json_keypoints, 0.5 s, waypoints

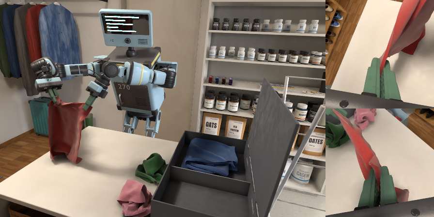R 674 -118 1127, 33 67 -67, 90 -43 1, 4. L 683 58 1118, 43 -39 -81, -90 -18 -39, 3. Base. Camera 1453 667 1467, -90 -28 -35, -31 95 4
{"right": {"points": [635.4, -198.1, 1207.0, 663.4, -112.7, 1126.6, 685.5, -123.2, 1126.9]}, "left": {"points": [631.8, 105.0, 1216.0, 673.0, 55.7, 1114.0, 693.6, 59.9, 1122.9]}, "base": [0.0, 0.0, 0.000]}

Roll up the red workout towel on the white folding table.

{"right": {"points": [596.3, -195.3, 1173.6, 625.9, -111.2, 1092.7, 644.4, -120.1, 1092.8]}, "left": {"points": [592.3, 108.7, 1181.9, 635.3, 59.8, 1080.6, 653.3, 63.6, 1088.4]}, "base": [0.0, 0.3, 0.000]}
